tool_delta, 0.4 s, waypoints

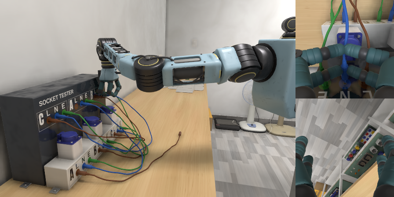R 669 140 1054, 0 100 0, -96 0 -28, 112, tips 19 -66 131, 19 66 131, -19 66 131, -19 -66 131. L -159 239 895, 3 100 -1, -28 0 -96, 0, tips 19 6 109, 19 -7 108, -19 -10 107, -19 10 107. Base. Camera 416, 0 26 97, 100 0 0

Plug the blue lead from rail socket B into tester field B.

R500500500i500500500 L493500499500500500500t500491493i500514489m500512491r500488491 B500500500
